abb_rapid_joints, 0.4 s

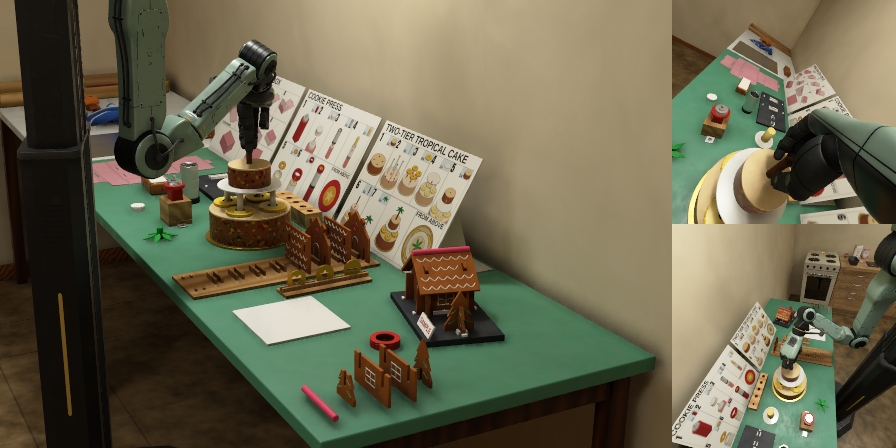R joints -34 -9 133 31 -98 -40, 291 288 235, -2 4 -100, 6 100 4, 18, tips 19 35 149, 31 72 150, 8 74 149, -14 51 70. Torso joints 791. Base. Camera 175 -2182 855, 12 94 -32, 99 -13 0
MoveAbsJ [-34.3,-9.0,133.4,31.1,-97.7,-40.3], vmax, fine, tool0;
g_MoveTo 18.3;
Set_thumb [18.8,35.4,148.7];
Set_index [31.4,72.0,149.7];
Set_middle [7.7,73.6,149.5];
Set_ring [-14.1,51.0,69.9];
Set_torso [791.1];
Set_base [0.0,0.0,0.0];

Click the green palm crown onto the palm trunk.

MoveAbsJ [-34.3,-8.5,134.2,31.2,-98.8,-39.6], vmax, fine, tool0;
g_MoveTo 28.0;
Set_thumb [19.8,32.4,148.7];
Set_index [30.3,79.6,149.7];
Set_middle [7.7,79.4,149.5];
Set_ring [-13.5,48.4,78.8];
Set_base [0.1,0.0,0.0];
